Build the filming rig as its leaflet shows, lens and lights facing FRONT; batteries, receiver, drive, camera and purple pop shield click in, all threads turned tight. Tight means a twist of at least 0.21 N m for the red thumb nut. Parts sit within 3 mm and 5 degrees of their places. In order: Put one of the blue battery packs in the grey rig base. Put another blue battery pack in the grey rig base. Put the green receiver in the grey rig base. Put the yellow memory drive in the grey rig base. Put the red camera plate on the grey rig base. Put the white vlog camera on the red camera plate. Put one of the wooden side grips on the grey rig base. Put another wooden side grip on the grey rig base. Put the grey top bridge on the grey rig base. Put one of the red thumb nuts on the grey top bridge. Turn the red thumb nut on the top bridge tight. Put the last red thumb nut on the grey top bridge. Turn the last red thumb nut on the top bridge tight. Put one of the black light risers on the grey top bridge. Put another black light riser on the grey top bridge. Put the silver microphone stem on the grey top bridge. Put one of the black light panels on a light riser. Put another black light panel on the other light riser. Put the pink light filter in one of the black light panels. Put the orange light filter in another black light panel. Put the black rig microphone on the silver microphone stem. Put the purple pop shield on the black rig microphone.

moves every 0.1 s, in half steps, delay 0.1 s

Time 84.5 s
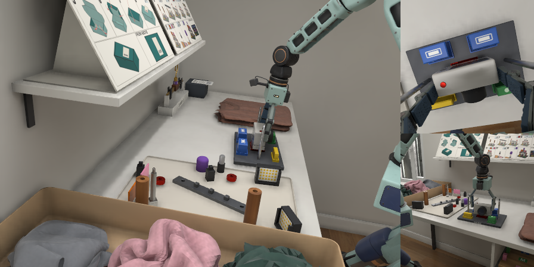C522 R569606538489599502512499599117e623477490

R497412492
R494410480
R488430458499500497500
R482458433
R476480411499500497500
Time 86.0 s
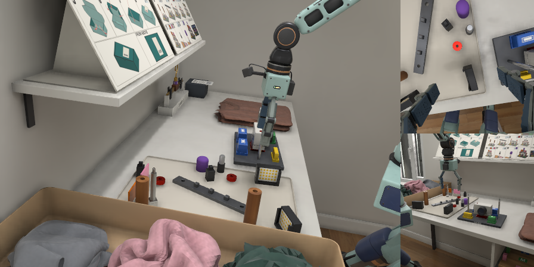C522 R554586477495600502511499599117e627465460

R477506395499498497500
R477506395
R478506398497498497500
R477506395
R476506397
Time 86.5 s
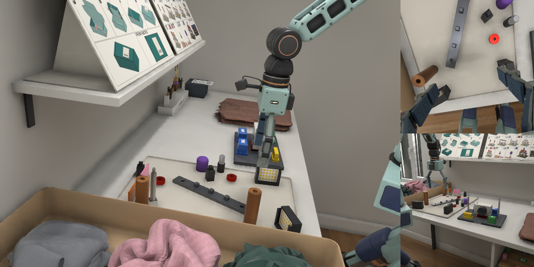C522 R547588446498600501509499600117e618467453

R479506401499500497500
R483510416
R486516439498498499500
R493514466
R497506488
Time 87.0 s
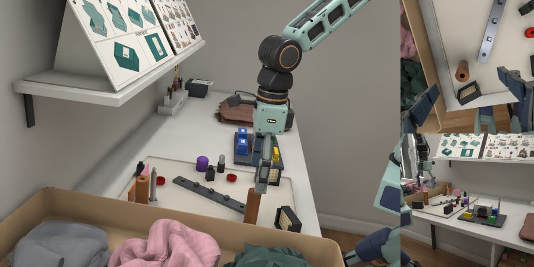C522 R542591424500600501509499600117e610471448

hold
hold
hold
R498508504498500499460
R498518504498500499460
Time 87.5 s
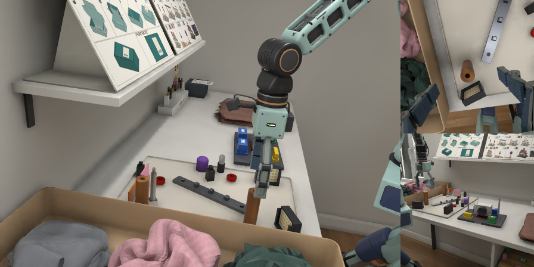C522 R542592423500600501509499600117e609471448

R498528504500500500460
R500534500500500500460
R500536500500500500460
R500534500500500500460
R500518500
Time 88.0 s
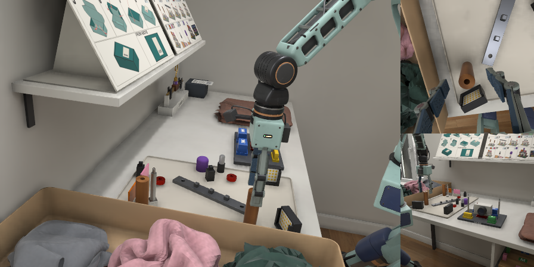C522 R542600423500600500509500600072e605474448

hold
R500500500
hold
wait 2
R500500500500500500473
hold
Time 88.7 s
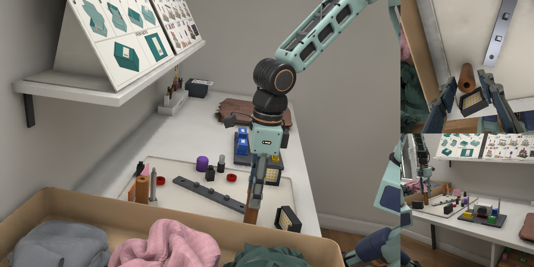C522 R542602423500600500509500600047e604475448

hold
hold
hold
hold
hold
